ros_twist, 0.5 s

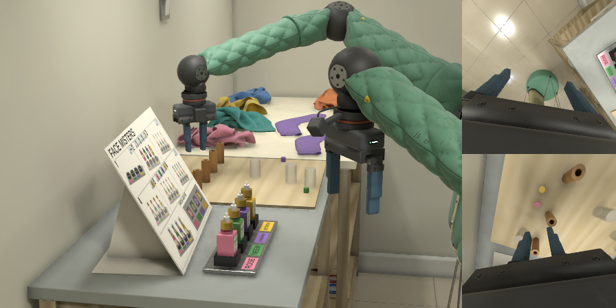R 839 -235 116, 0 0 -100, -81 -59 0, 32. L 395 517 236, 0 0 -100, 57 -82 0, 110. Camera 370 1767 642, 18 -95 -26, -98 -18 -1

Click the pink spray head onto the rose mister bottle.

right_twist: {linear: {x: 0.035, y: -0.061, z: -0.045}, angular: {x: 0.00, y: 0.00, z: 0.22}}
right_gripper: {position: 0.032}
left_twist: {linear: {x: 0.000, y: 0.000, z: 0.000}, angular: {x: 0.00, y: 0.00, z: 0.00}}
left_gripper: {position: 0.110}
